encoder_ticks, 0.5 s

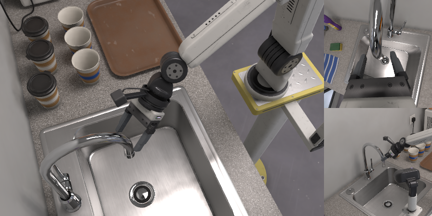R joints -8 2 119 43 18 -47, 579 106 286, 66 31 -68, 35 -93 -8, 56. Camera 632 430 973, -19 -46 -87, -93 36 1
1957,2067,3404,2538,2254,1517,56

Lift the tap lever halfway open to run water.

2043,2027,3451,2639,2311,1351,49
